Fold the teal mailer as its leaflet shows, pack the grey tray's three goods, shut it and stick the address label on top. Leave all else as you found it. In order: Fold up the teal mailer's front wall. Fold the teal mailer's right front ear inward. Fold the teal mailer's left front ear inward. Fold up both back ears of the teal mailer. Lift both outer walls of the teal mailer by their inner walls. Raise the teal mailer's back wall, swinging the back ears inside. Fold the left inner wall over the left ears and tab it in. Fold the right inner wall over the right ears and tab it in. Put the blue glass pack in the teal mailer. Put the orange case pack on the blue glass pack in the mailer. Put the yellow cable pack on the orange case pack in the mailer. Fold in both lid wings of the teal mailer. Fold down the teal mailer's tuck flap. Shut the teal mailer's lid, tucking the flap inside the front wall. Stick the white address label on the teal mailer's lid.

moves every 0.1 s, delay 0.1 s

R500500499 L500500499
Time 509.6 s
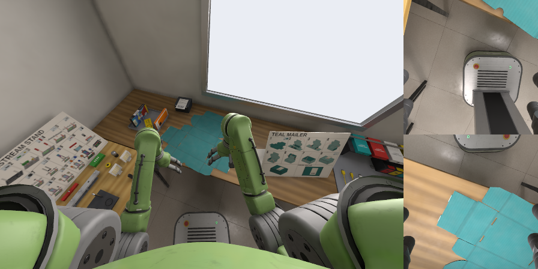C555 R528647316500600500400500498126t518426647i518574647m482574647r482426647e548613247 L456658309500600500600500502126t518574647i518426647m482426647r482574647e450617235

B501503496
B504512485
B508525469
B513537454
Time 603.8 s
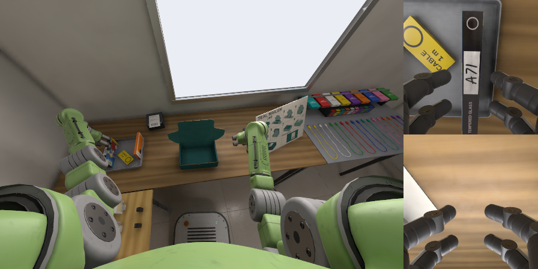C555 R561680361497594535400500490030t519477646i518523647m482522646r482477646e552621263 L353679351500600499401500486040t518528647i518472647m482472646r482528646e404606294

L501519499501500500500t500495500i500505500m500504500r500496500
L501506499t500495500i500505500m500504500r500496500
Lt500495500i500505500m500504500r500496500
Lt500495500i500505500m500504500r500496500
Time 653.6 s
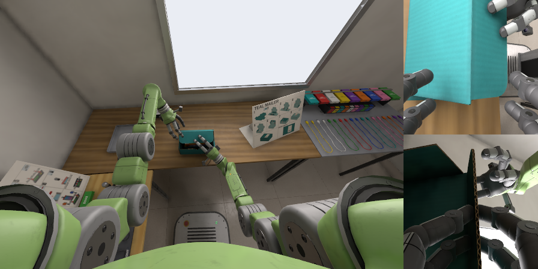C555 R495665356429463560501414449000t519498645i518510646m482507645r482495645e548645255 L472659366542587476501473404080t518548647i518452647m482452647r482548647e447598304

L514500500
hold
hold
hold
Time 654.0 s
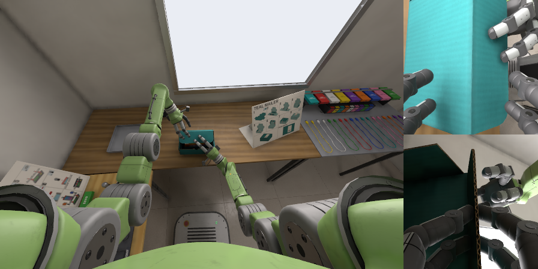C555 R495665356429463560502414449000t519498645i518510646m482507645r482495645e548645255 L478659366543587475502472404080t518548647i518452647m482452647r482548647e451599304

hold
L501499498
R500499498 L501499497
Ri500461474
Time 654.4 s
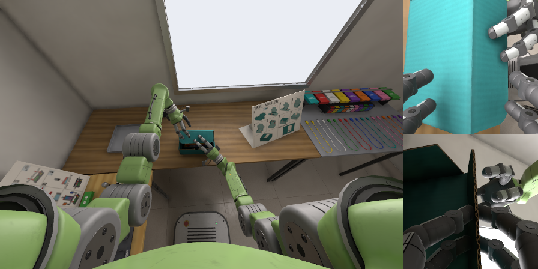C555 R495665356429463560501414449000t519498645i518510646m482507645r482495645e548645255 L478659366543587475502472404080t518548647i518452647m482452647r482548647e451599305

hold
hold
R500499498500499499500t500512493i500476488m500482490r500519490 L501503500
R501499498498499499500t500501499i500497499m500498499r500502499 L502507501499500500500
R502499498496500499500t500499500i500501500m500501500r500499500 L503509501498500500500
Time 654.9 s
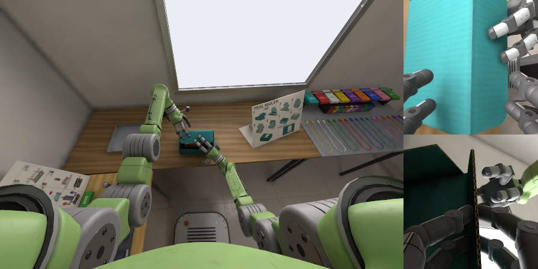C555 R495665356428464560502414449000t519498645i518510646m482507645r482495645e548645254 L478660366543587475502472404080t518548647i518452647m482452647r482548647e451600304

R503498498494500499500t500499500m500501500 L503508501
R504498497492500499500t500498500i500500499m500501500r500499500 L502505500499499500500
R504498497489500500500t500497500i500500499m500502500r500498500
R506499494484500500500t500489500i500507499m500508500r500492500 Lr500498500
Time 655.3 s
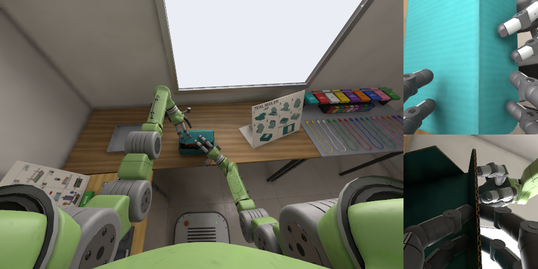C555 R496665356428470562501410457002t519496645i518514647m482510646r482492645e549645250 L479663367543586473502470405080t518548647i518452647m482452647r482550647e452599307

R508499491478500499500t500483501i500512500m500514501r500485501
R511499487472500499500t500483501i500513500m500515501r500484501 Lr500496500
R515499484469500499500t500489501i500508501m500509501 Lr500495500
R519501478467500499500i500503500m500504500
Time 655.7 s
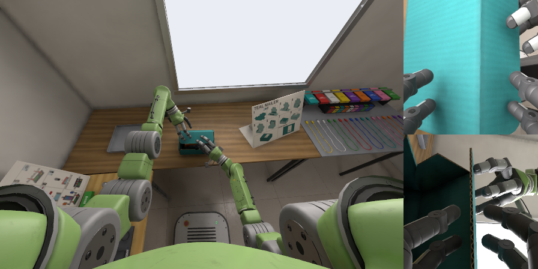C555 R499665353428490568500401486028t519479646i518523646m482522646r482479646e550644238 L479663367543586473502469405080t518548647i518452647m482452647r482551647e451599307

R524502477468499498500 Lr500495500
R529501490479490493500 Lr500494500
R534500507492480488500
R537500518499474485500
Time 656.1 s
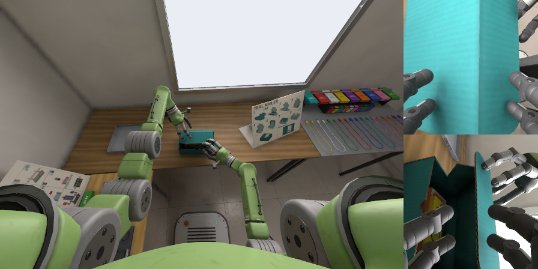C555 R509666346425520563495403525036t519475646i518526646m482526647r482474646e548639231 L479663368543586473502469405080t518548647i518452647m482452647r482550646e451599308

R537501520500472484500 Lr500494500
R534507521501471484500
R530515521501471484500
R526525522501472484500 Lr500492501
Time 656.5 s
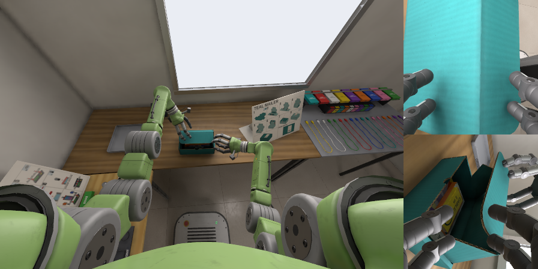C555 R523668352413538533467407519036t519475646i518526646m482526646r482474646e554638258 L479663367543586473502469405080t518548647i518452647m482452647r482550646e451599307

R521531523501474484500
R506535517501480488500
R492535510500488492500
R489524503500495495500 Lr500492500
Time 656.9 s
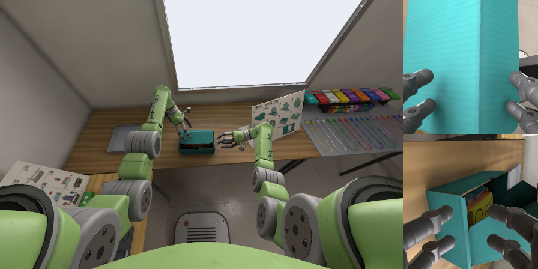C555 R531681360416554502446416501036t519475646i518526646m482526646r482474646e562629286 L479663367543586473502469405080t518548647i518452647m482452647r482549647e451599307

hold
R499500498501500499500 Lr500491500
hold
hold
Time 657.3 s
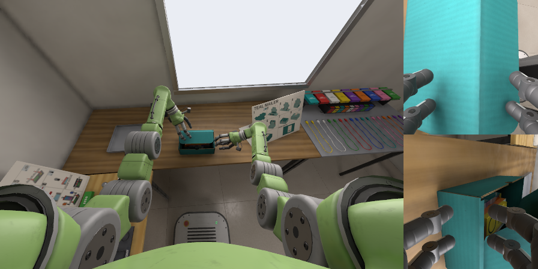C555 R528687360418557498443418499036t519475646i518526646m482526646r482474646e561628290 L479663367543586473502469405080t518548647i518452647m482452647r482548646e451600307

hold
R499499500
R499499501
R498499501
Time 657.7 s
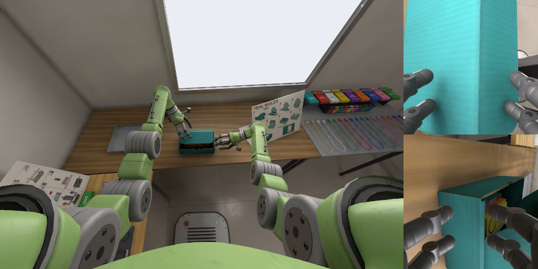C555 R528687360418557498443418499036t519475646i518526646m482526646r482474646e561628290 L479663367543586473502469405080t518548647i518452647m482452647r482548646e451599307

Lr500494501
hold
hold
R499503499
R498508499
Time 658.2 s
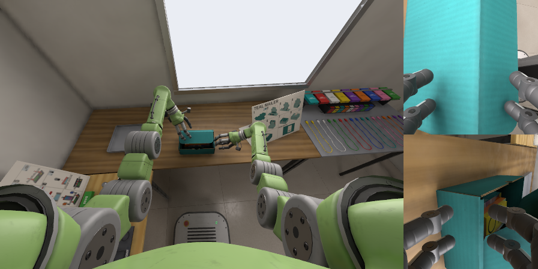C555 R528687361418557498443418499036t519475646i518526646m482526646r482474646e561628291 L479663367543586473502469405081t518548647i518452647m482452647r482547647e451599307

R498511499 L500503498503500500500
R498511499 L500505498505501500500r500495500
R498510499 L500506497506501500500
R497511498 L500506498507500500500
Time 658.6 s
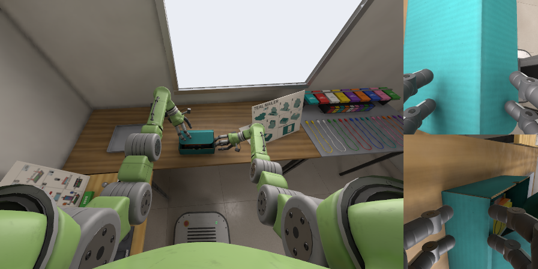C555 R527691361418557498443418498037t519475646i518527646m482527647r482474646e561627292 L479664367543587475502472404081t518548647i518452647m482452647r482548647e451601305

R497510497i500496500 L499509499507500500500
Rm500494500 L499510501507500500500r500494500
Ri500492500m500492499 L499511503506500500500
Ri500489499m500490499 L499511504505500499500r500493500
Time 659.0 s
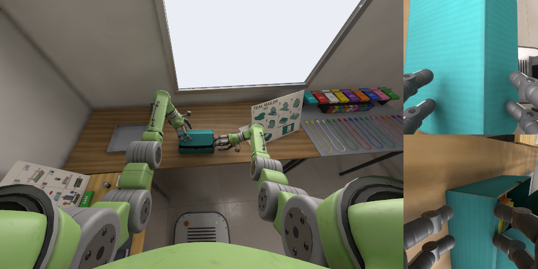C555 R527693362417556499444417498043t519475646i518533647m482533647r482474646e562627295 L479667367542589483502481402081t518548647i518452647m482452647r482549647e451607301

R497505497i500487499m500487499 L499511504504500499500
Ri500485498m500485498 L500511503
Ri500484498m500484498 L500510504
Ri500484497m500484497 L500510505m500500499r500490500
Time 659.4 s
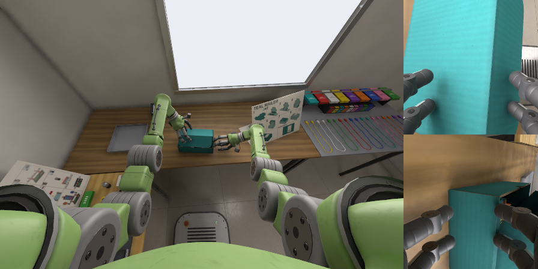C555 R527693362417556499444417498042t519475646i518533648m482533647r482474646e562627295 L479671369543589488501486401080t518548647i518452647m482452647r482551646e451610300

R498507497i500483497m500483497 L499509506r500488500
Ri500482496m500482497 L499509505r500486500
Ri500481496m500481496 Lm500502500r500485500
Ri500480495m500480496 Lt500497500i500504500m500507501r500491501
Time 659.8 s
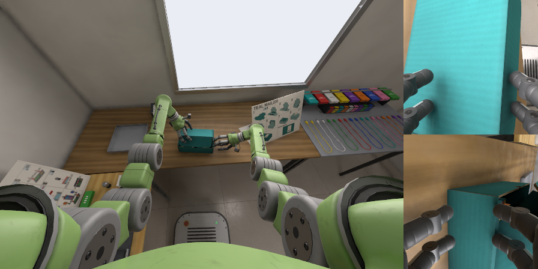C555 R527693363417556499444417498041t519475646i518532648m482532647r482474646e562627295 L479673371543590488501486401081t518548647i518452647m482450646r482553646e451610302

Ri500480495m500480496 Lt500493500i500509500m500512501r500489501
Ri500479494m500479495 Lr500490501
R498508497498500497500i500478494m500478495
Ri500478494 L500505500500499500500
